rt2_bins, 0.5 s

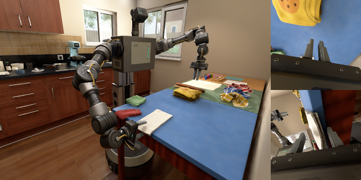R 503 -324 848, -8 97 -23, 1 -23 -97, 62. L 501 227 1042, -1 -17 -99, 100 -5 0, 15. Base. Camera 905 -738 1266, -71 62 -33, 66 75 2

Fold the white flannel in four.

0 128 128 128 128 127 128 204 128 128 128 128 128 128 221 128 128 128
